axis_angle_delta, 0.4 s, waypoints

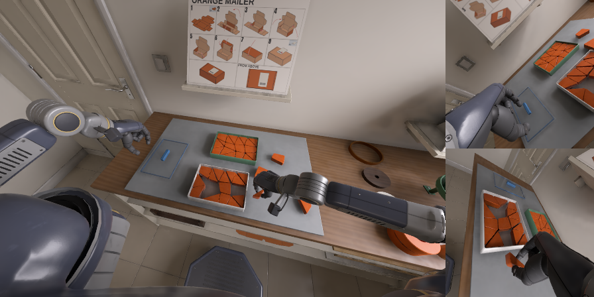R 382 -71 99, 0 -1 -100, 62 78 -1, 4, tips 15 32 124, 16 57 126, 6 45 62, -10 43 56, -22 42 51. L 383 379 264, 0 0 -100, -98 17 0, 22, tips 15 -21 125, 15 -73 126, 6 -43 74, -10 -40 66, -21 -39 60. Base. Head 13 50. Camera 108 18 669, 63 14 -77, 23 -97 0

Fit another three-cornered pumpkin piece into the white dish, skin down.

right position: 1.1 7.1 0.0; rotation: 0.01 0.00 1.00 26.3; gripper: 0.0; thumb: 0.1 1.2 -0.4; index: 0.2 -1.2 -0.4; middle: 0.0 0.0 0.0; ring: 0.0 0.0 0.0; little: 0.0 0.0 0.0
left position: 0.0 0.0 0.0; gripper: 2.2; thumb: 0.0 0.0 0.0; index: 0.0 0.0 0.0; middle: 0.0 0.0 0.0; ring: 0.0 0.0 0.0; little: 0.0 0.0 0.0
base: 0.0 0.0 0.0
